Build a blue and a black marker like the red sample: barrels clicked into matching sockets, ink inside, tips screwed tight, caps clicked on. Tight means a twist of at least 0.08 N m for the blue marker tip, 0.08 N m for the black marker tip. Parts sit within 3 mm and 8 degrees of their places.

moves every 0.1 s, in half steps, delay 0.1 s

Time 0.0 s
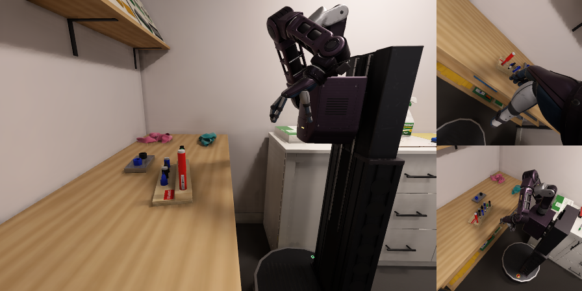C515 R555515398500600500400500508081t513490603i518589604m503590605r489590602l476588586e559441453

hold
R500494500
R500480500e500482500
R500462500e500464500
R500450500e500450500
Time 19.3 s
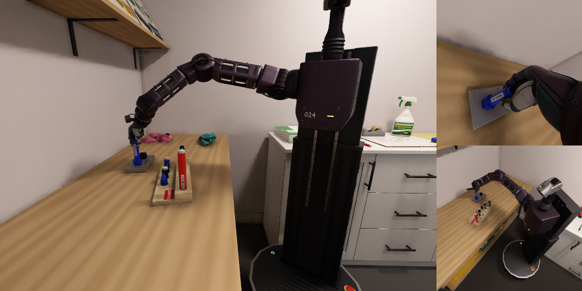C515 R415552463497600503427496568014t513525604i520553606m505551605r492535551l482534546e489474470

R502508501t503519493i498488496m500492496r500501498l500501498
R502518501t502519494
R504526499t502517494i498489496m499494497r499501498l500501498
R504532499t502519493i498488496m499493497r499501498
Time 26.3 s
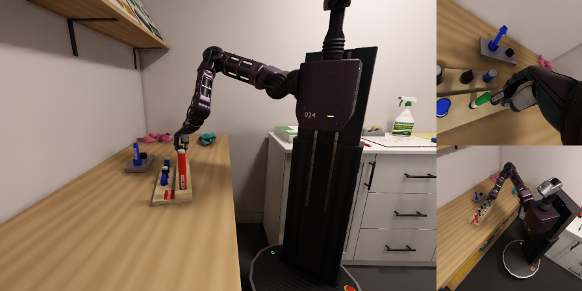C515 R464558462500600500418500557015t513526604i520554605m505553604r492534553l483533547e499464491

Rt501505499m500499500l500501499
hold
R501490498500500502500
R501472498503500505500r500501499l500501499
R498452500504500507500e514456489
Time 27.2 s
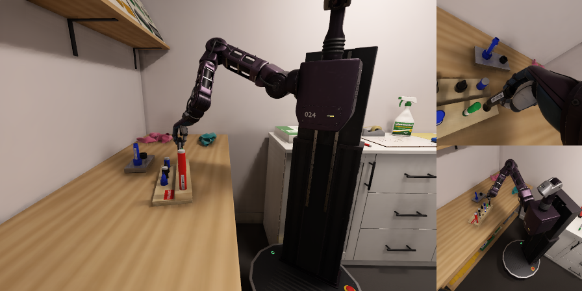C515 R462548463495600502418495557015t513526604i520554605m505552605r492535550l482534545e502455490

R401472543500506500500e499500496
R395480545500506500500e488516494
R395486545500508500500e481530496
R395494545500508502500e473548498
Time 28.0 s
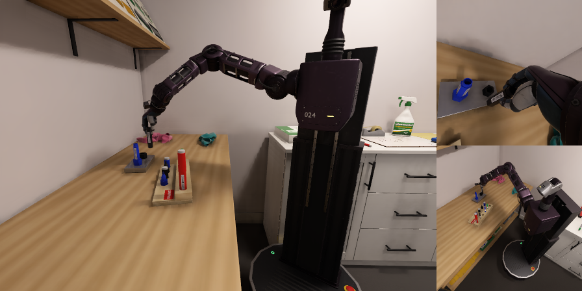C515 R423542479496600502424495565015t513526604i520554605m505552605r492535550l482534545e497465489

R462524521500504502500
R480520513
hold
hold
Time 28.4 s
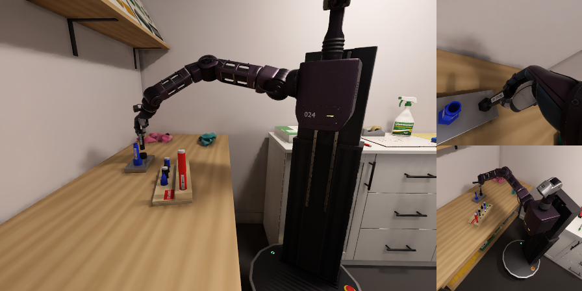C515 R414545484495600503426495567015t513526604i520554605m505552605r492535550l482534545e493474486

hold
hold
R504508499498502500500
R506518499498504500500
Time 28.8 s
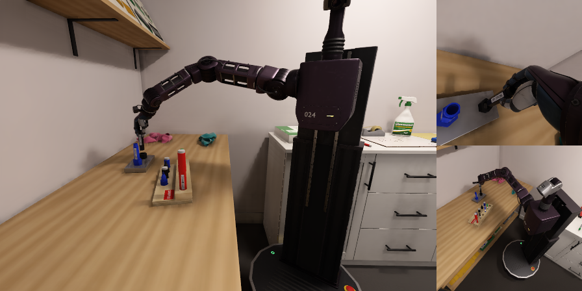C515 R414546484495600503426495567015t513526604i520554605m505552605r492535550l482534545e493474486

R506522499
R503520497
R504516499
R504514499
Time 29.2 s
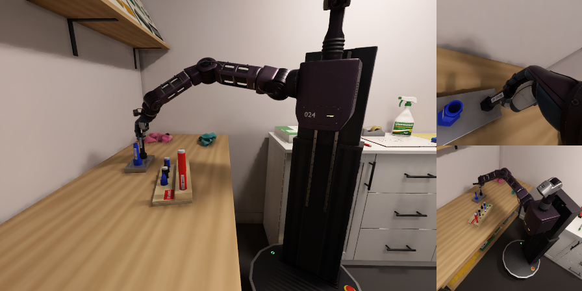C515 R414550484495600502427495568015t513526604i520554605m505552605r492535550l482534545e492476485

hold
R502502500
hold
hold
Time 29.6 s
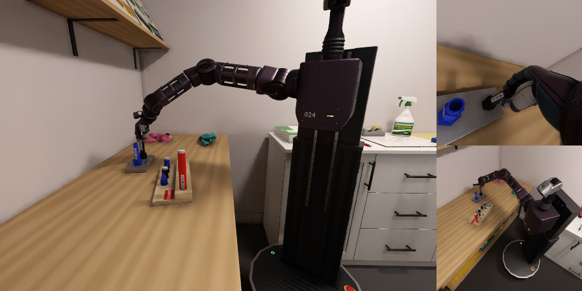C515 R414552484495600502427495568015t513526604i520554605m505552605r492535550l482534545e492477485

hold
Rt503513496i498491497m500494498
R504500499t504525490i498485495m499489495
R504508499t506534483i497480492m499485492r500501499l500500499
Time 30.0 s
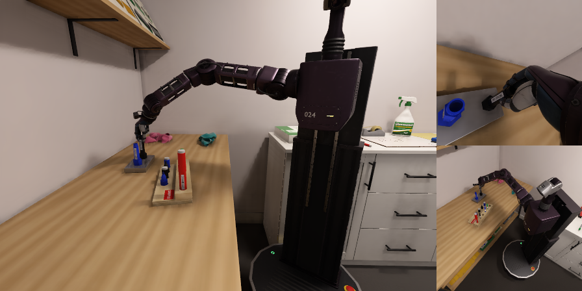C515 R414552484495600502427495568013t513526604i520554605m505551604r492535550l482534545e492477485

R504518499t505532484r500501498
R502524500t504530485m500488494
R502528501t504528487m501489495r499501498l500501499
R502528500t503526488i498482493m501490495
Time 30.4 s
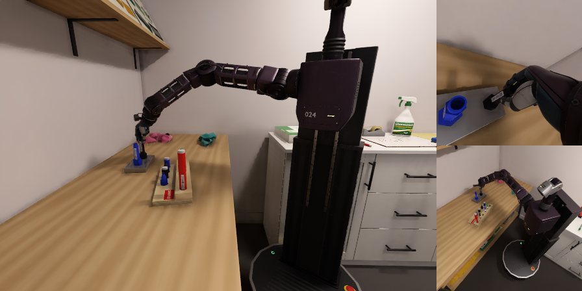C515 R414554484494600502427495568011t513528604i520554605m504550604r492536548l482534544e491479484

R504532499t503524490i498484494m501491496
R502530500t502521491i498485495m500492497r500500499
Rt502519492i497486495m500493497
Ri498489496
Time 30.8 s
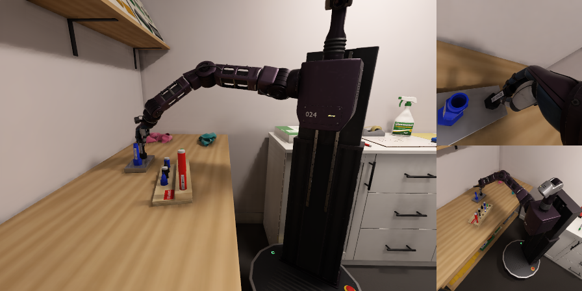C515 R414557484494600502427494568011t514528604i521554605m505550604r491536547l482535543e491480483

Rt501519493
Rt502523491i497487496m500492497
R502514500t501519493i497489497m500493498
R502508500t501515495i498491498m500495499
R502502500t500512496i498492498m500496499
R502496500t500510497i499493498m500497499
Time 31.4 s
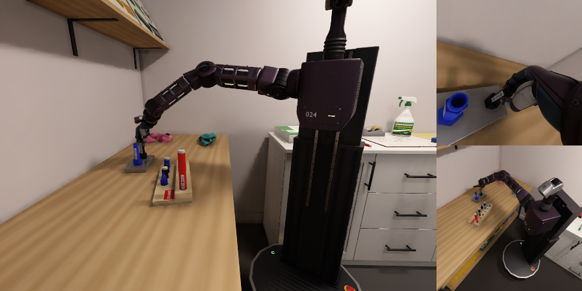C515 R414557484494600502427495568012t514528604i520554605m505550604r491536547l482535543e491480483

R502496500t500505499i499496499m500498499
Rt500501500i501500500m500499500
Rt501499500i500502500m500502500
Rt500497500i500505500m500504500
Rt500494500i499507500m500508500r500500501l500500501
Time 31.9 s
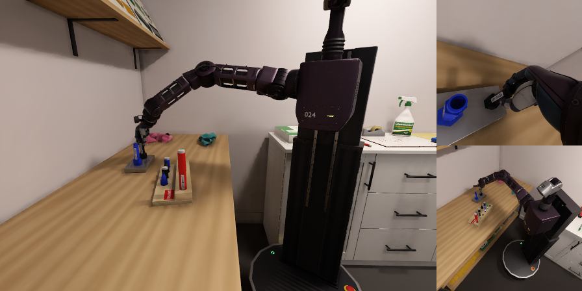C515 R414556484495600502427495568015t513526604i521555606m505551604r491536547l482535543e491480484

Rt500493500i499504500m500509501r500497503l501498503
Rt500495500m500506501r500499504l500499503
R504496499r500498504l501498505
Rr500500505
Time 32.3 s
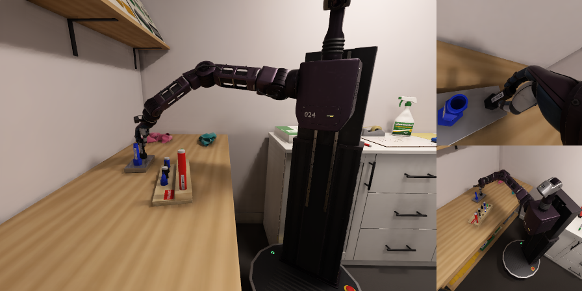C515 R414556484495600502427495568029t513519604i520561606m505560605r491534550l482534545e491480484

hold
Rr500500502
Rr500500502l500500501
Rr500500501
R502496500
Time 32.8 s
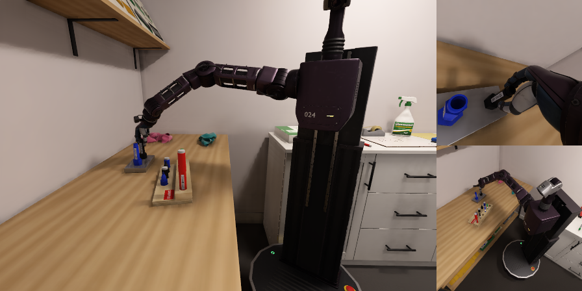C515 R414556484495600502427495568029t513518604i520561606m505560605r491534555l482533550e491480484

R502478500500500498500
R505456497499498496500i500499500m500499500
R521436485497490495500
R540432468499482494500t500501500e527450537
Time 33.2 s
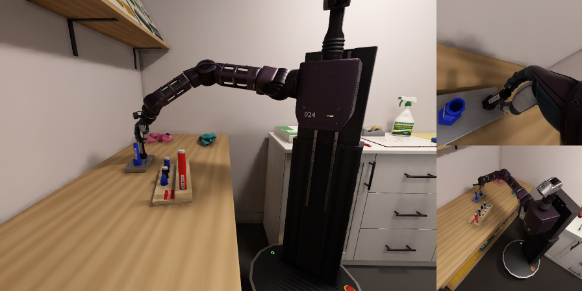C515 R414551484497600501426497567029t513518604i520560606m505560605r491534555l482533550e492478485

R562444449499474494500e531434530
R579460434499470496500e533426519
R590474428499466496500e534432513
R594482427500466498500e530440507
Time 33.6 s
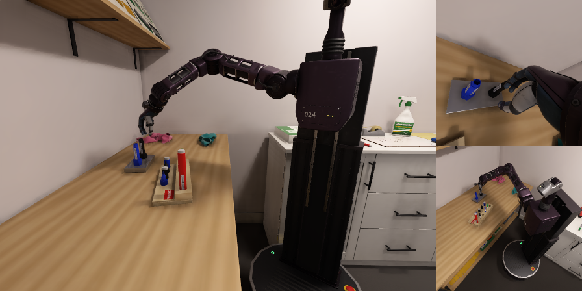C515 R426541473499600500415499553028t513519604i520560606m505559605r491534555l482533550e498466491

R594490427501468498500e525452502
R594496425500468498500e521462501
R595502423500466498500
R593504423500466498500
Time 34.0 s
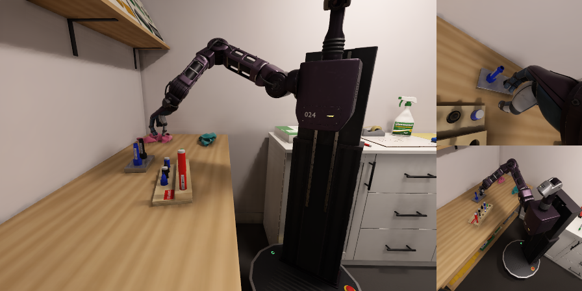C515 R444539460499600500406500534028t513519604i520560606m505559605r491534555l482533550e503456492

R593510423500466498500
R590514426500468498500
R579520433500470498500e488514493
R567524443500474498500e484522491
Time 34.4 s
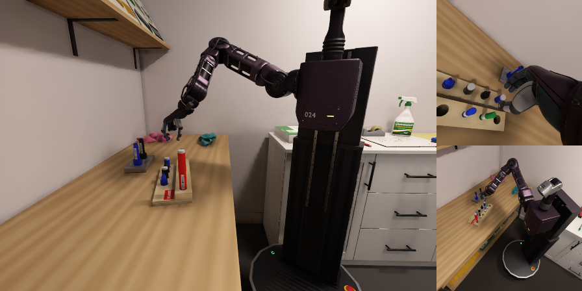C515 R461541445500600500401500512028t513519604i520560606m505559605r491534555l482533550e504455493

R546528461500480500500e482526494
R529526475498486500500
R514518489
hold
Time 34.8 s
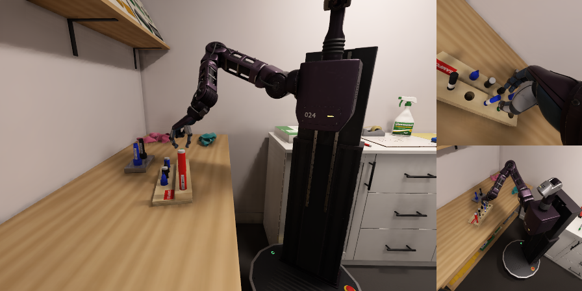C515 R469546438500600500400500500028t513519604i520560606m505559605r491534555l482533550e501460491

hold
hold
R500512498502500500500i500499500
R500524498
R500528498t500503500i500498500m500498500r500500499l500500499
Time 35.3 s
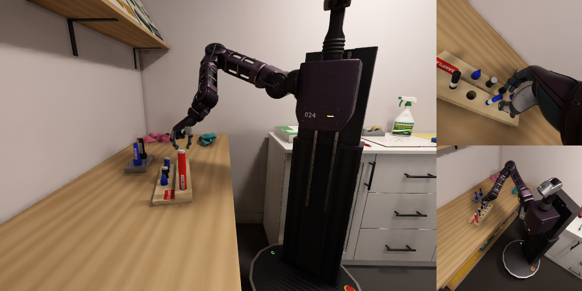C515 R469547438500600500400500500027t513519604i520559606m505559605r491534555l482533550e500461491

R500524498t499504500i500496500m500496500r500500501l501500500
R501518498t500503500i500498500m500498500r500500499
R504514499t500502500i500497500m500498500r500500499l500500499
R504508499r501500500l500500501
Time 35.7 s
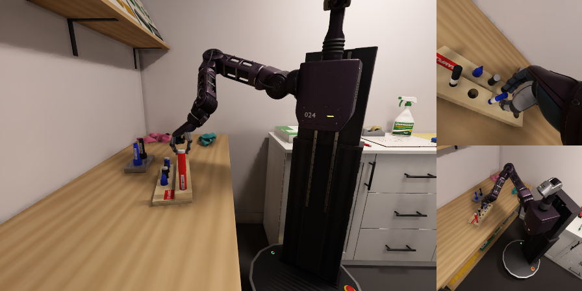C515 R469552438500600500400500500021t513523604i520556606m505556605r492534555l482533550e498467492

R501504498t500502500i500498500m500498500r500500499l500500499
R501502498t500501500m500499500r500500501l500500501
Rt500502499i500498499m500498499r500500499l500500499
R502500500t499500500i500501500m500499500r500500501l500500501
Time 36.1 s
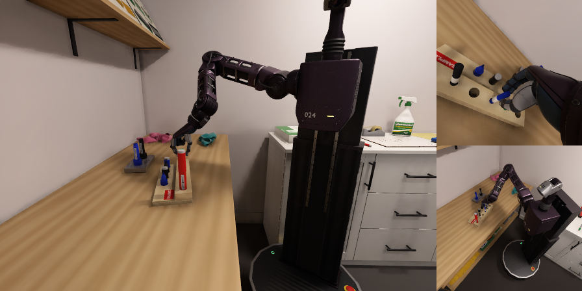C515 R469554438500600500400500500018t513524604i520554606m505555605r492534554l482533549e498468492

Rt500503500i500495500m500496500
Ri500496501
Rt500503500i500495500m500495500
Rt500503500i500496499m500495500
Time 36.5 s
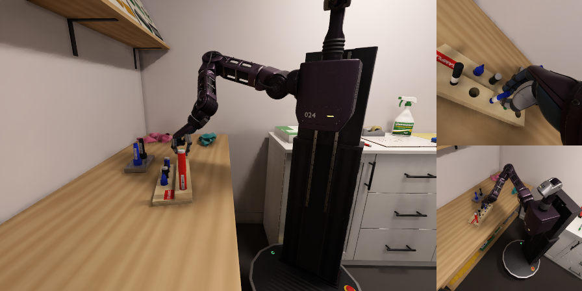C515 R469554438500600500400500500012t513527604i520550606m505551605r492534555l482533550e498468492

Rt500503500
Rt500503500i500498500
Rt500502499m500499499l500500499
Rr500500498l500500498
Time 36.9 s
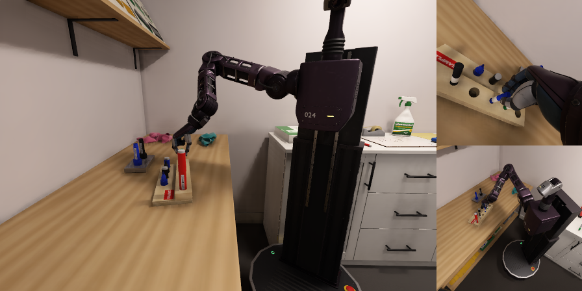C515 R469554438500600500400500500007t513528604i520548606m505548605r492534555l482533550e498468492

Rt500503499i499497499m500498499
Rr500500498l500500498
hold
hold
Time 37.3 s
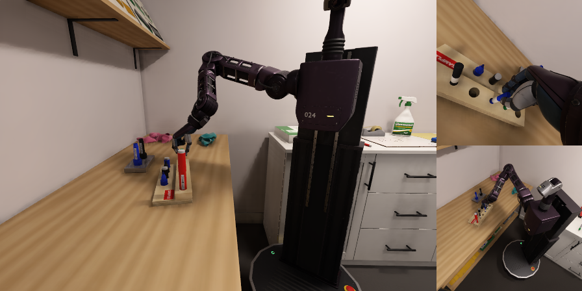C515 R469554438500600500400500500007t513528604i520547605m505547605r492534553l482533548e498468492

R502480500
R500462500500500498500
R496444501500504498500e521440493
R489438505500510500500e525438492
R464432514500520500500r500501499l501501499
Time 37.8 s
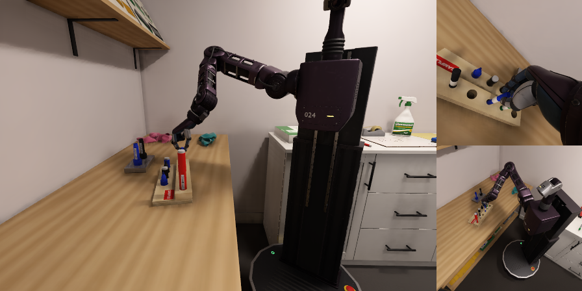C515 R468548439501600500400501500007t513528604i520547605m505547605r492534553l482533548e500462491

R440430526500526500500
R422432534500532500500
R414438538500534500500
R411444539502534500500
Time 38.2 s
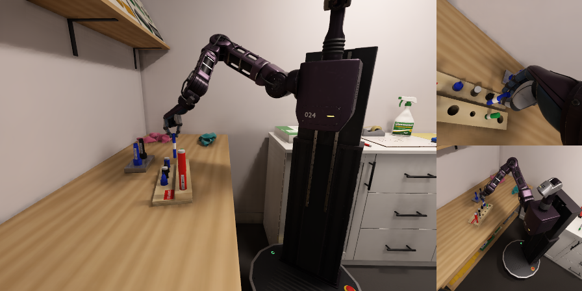C515 R458535443501600499401501516007t513528604i520547605m505547605r492535552l482534547e505452490

R407448540502534500500e493494479
R405452540500532500500e484504477
R405456542500532502500
R406462544500532502500
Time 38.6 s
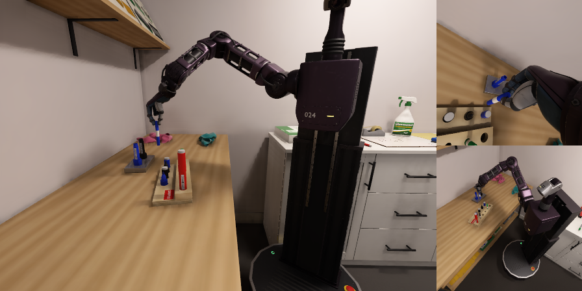C515 R440525451502600499407502538007t513528604i520547605m505547605r492535552l483534547e504450487

R407468542502532501500
R416478538502530501500
R429486531502526501500
R450500524500518502500
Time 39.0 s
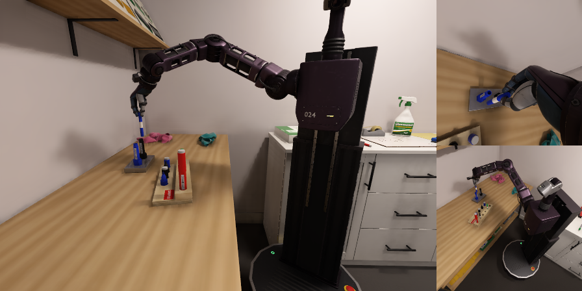C515 R422518459502600499417502556007t513528604i520547605m505547605r492535552l483534547e498455480

R469510515500512502500
R485510507
hold
hold
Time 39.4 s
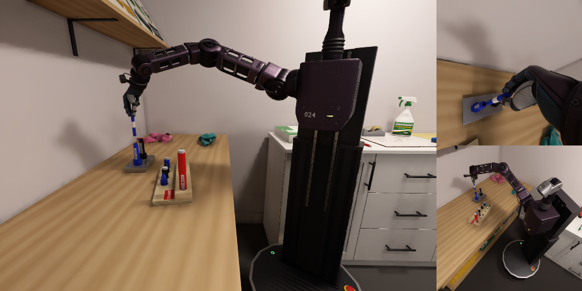C515 R415519463502600499423502564007t513528604i520547605m505547605r492535552l483534547e494460475

R504498499500500502500
hold
hold
hold
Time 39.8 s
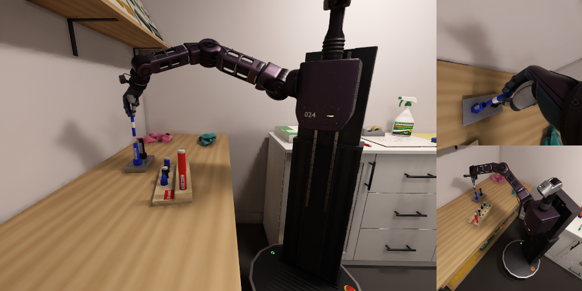C515 R414520463501600499423501564007t513528604i520547605m505547605r492535552l483534547e494460474

R502514501
R504528501498500500500
R504536501
R504534501
R502530501
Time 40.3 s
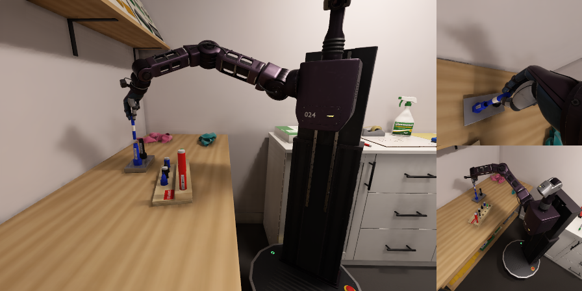C515 R415524463501600499423502564007t513528604i520547605m505547605r492535552l483534547e494462475

R504526499
R504520499
R504518499
R502512500
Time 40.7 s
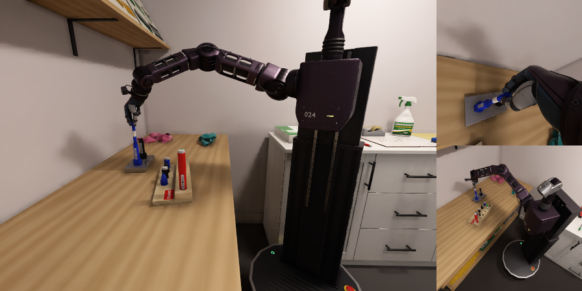C515 R415529463501600499423502564007t513528604i520547605m505547605r492535552l483534547e493464475

R502504500
hold
hold
R504514499
R502530500
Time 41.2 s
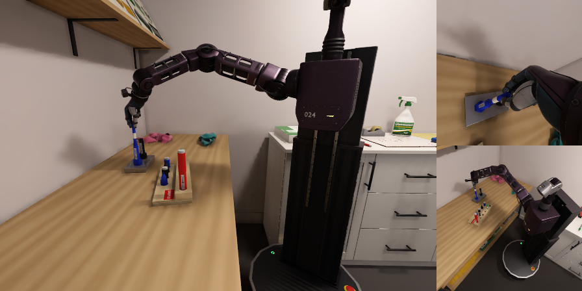C515 R415531463501600499423502564007t513528604i520547605m505547605r492535552l483534547e492465475

R502544500
R502550500e491520486
R504552501
R504550501
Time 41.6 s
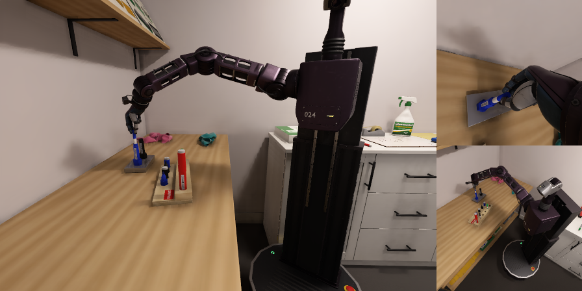C515 R414539463501600499423502564007t513528604i520547605m505547605r492535552l483534547e491468473

R504540499
R502530500i500499500m500499500
R502516500t500501500
Rt500499500i500501500m500501500
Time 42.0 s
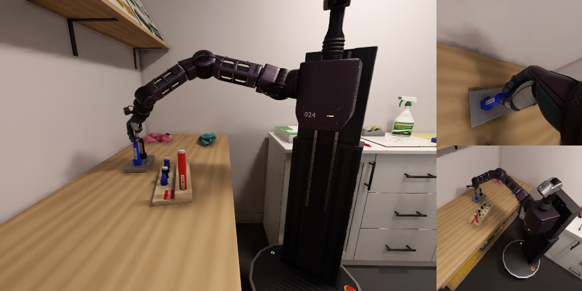C515 R415547463501600499423502564007t513528604i520547605m505548605r492535552l483534547e489472471

Rt500496500i500503500m500504500
Rt500495500i500505500m500506500
Rt500495500i500508500m500508500r500500501l500500501
Rt500498500i500506500r500500502
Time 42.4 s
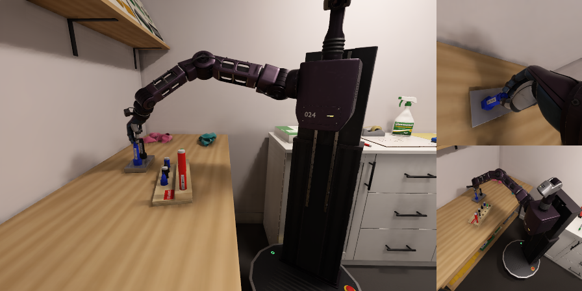C515 R415548463501600499423502564013t513525604i520550606m505551605r492535552l483534547e489472471

Rm500503500
Ri500501500l500500501
Rr500500501l500500501
Rl500500501
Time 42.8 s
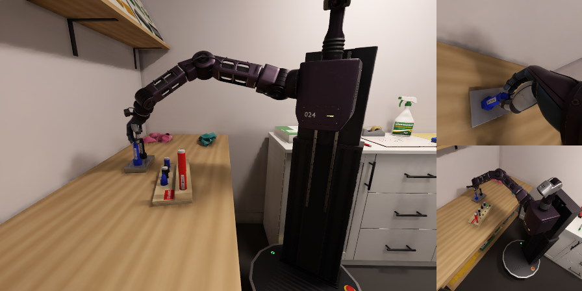C515 R415548463501600499423502564021t513523604i520556606m505556605r492535554l482534548e489472471

Rl500500501
Rr500499501
hold
R508490498500498500500l500499501
R513474493500494502500
R530462477500486502500t500498500i500502500m500502500
R554458457502476501500
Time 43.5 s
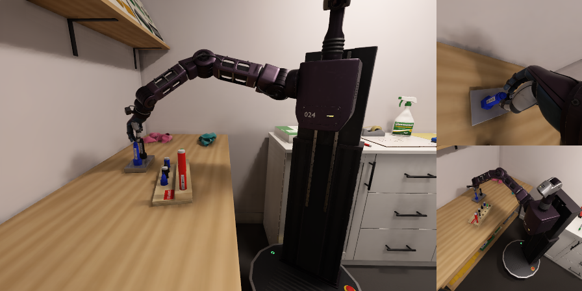C515 R416545462501600499422501562021t513523604i520556606m505556605r492534555l482533550e490471472

R574464440502468501500t500497500i500503500m500503500
R585474431502466500500e528442516
R590484428500464500500i500502500e526448506
R590490426500464500500t500499500
